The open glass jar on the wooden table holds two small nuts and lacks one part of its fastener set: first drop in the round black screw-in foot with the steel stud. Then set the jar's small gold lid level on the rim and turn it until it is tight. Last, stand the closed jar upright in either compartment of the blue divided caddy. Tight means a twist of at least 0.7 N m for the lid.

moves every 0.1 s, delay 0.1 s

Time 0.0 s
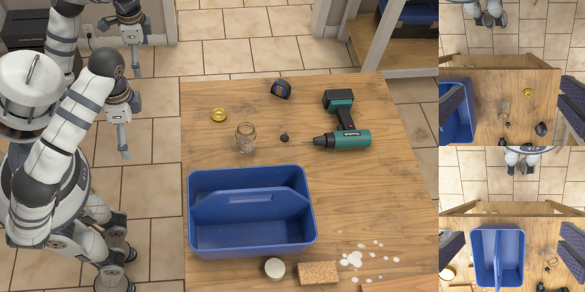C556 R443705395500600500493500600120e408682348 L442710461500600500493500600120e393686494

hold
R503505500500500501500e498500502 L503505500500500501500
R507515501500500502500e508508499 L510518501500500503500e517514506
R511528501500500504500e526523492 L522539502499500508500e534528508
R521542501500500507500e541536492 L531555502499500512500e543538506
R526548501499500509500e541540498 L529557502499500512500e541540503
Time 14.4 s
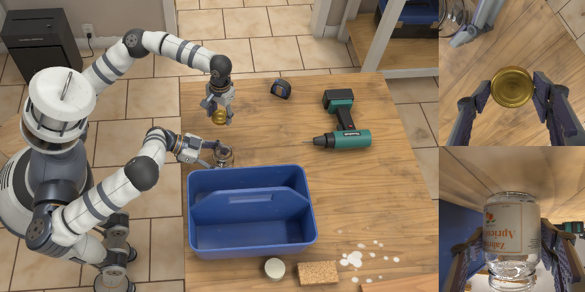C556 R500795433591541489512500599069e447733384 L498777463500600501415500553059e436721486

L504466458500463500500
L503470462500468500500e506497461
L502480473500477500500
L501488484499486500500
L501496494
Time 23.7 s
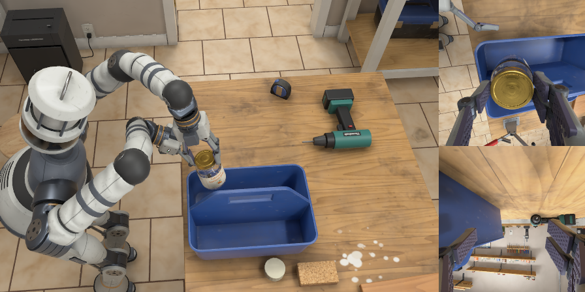C556 R487784434591541489512500599096e443725384 L487742402524596488597477506059e432712456

hold
hold
L501506500500500501500
L502516499501500502500
L505530498503500505500
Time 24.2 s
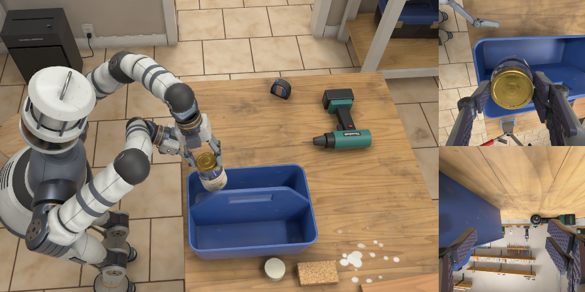C556 R487784434591541489512500599096e443725384 L488746401523597488597478507059e433713456

L506541497504500508500
L507548497505499509500
L507549496505499508500
L506545497504500507500
L506539497503500507500
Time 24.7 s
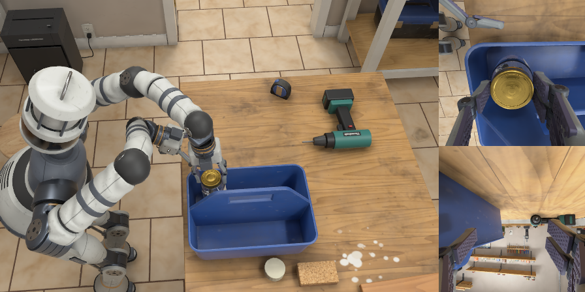C556 R487784434591541489512500599096e443725384 L491769400508600496599492506059e440724450

L504528498502500505500
L502519498
L501509500501500500500
L501505500501499501525
hold
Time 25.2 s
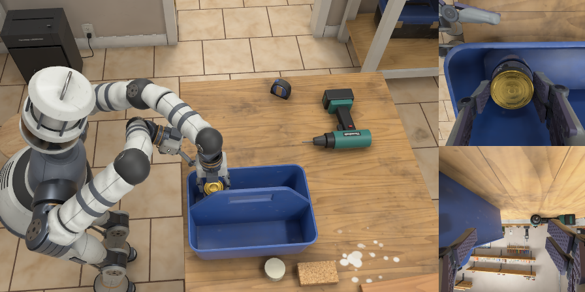C556 R487784434591541489512500599096e443725384 L493778399503600499600497507059e443729446

L500501499500500500500
hold
hold
hold
hold
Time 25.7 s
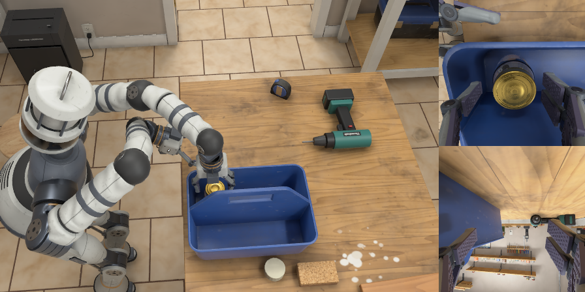C556 R487784434591541489512500599096e443725384 L493779399503600499600497507084e443730446

hold
L500493500e502499502
Re500500500 L499484501499500498500e499495504
L497470502498500496500
R499504500499500501500 L495463503497500495500
L494444504496500493500
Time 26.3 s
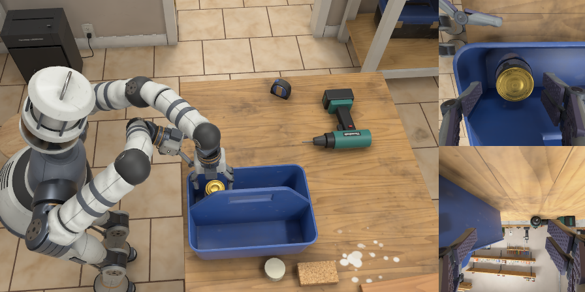C556 R487784434591541489512500599096e443725384 L492767399508600496599492507084e440724449

L492447504496500494500
L493454504497500494500
L495465502498500496500
L497479502499500498500
L499492501499500499500
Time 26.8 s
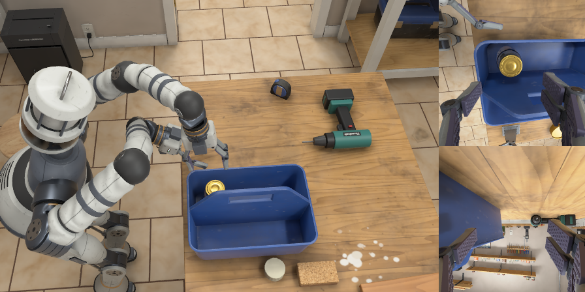C556 R487784434591541489512500599096e443725384 L488747401517598491598484507084e434715450

L500499500
hold
hold
hold
hold
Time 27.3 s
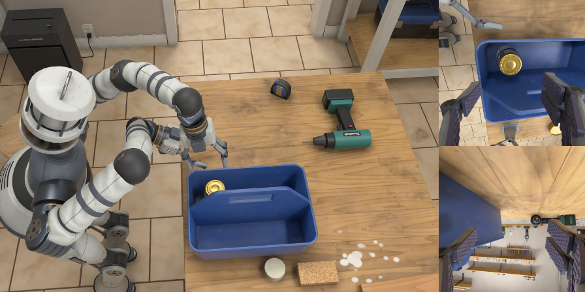C556 R487784434591541489512500599096e443725384 L488746401517598490598483508084e434715451

hold
hold
hold
hold
hold
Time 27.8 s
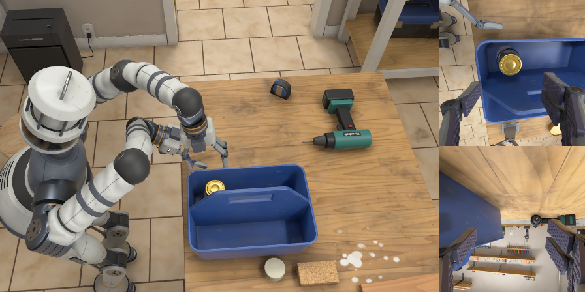C556 R487784434591541489512500599096e443725384 L488746401517598491598483508084e434715451

done
